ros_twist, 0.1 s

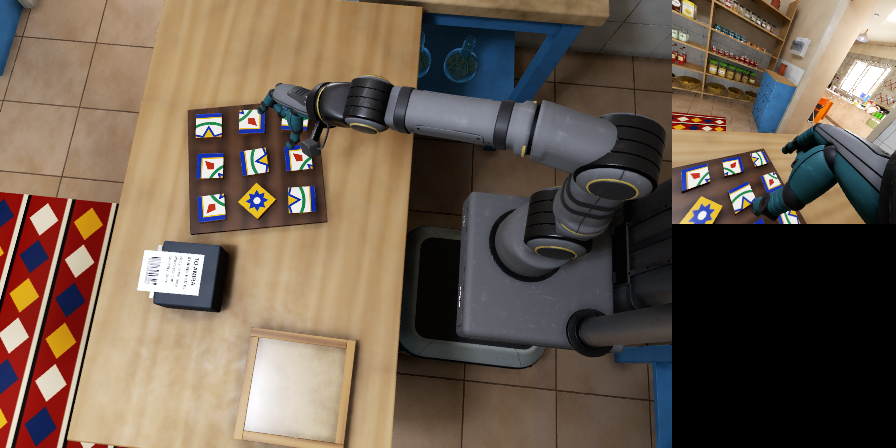R 546 -97 245, 35 19 -92, 72 -68 14, 44, tips 13 1 105, 13 77 107, 5 37 63. Base. Camera 395 270 1032, 4 -26 -97, -99 -11 -1

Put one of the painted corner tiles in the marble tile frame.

twist: {linear: {x: 0.098, y: -0.105, z: -0.125}, angular: {x: 0.25, y: -0.15, z: -0.59}}
gripper: {position: 0.044}
thumb: {thumb_x: 0.000, thumb_y: 0.000, thumb_z: 0.000}
index: {index_x: 0.000, index_y: 0.000, index_z: 0.000}
middle: {middle_x: 0.000, middle_y: 0.000, middle_z: 0.000}
cmd_vel: {linear: {x: 0.000, y: 0.000}, angular: {z: 0.00}}
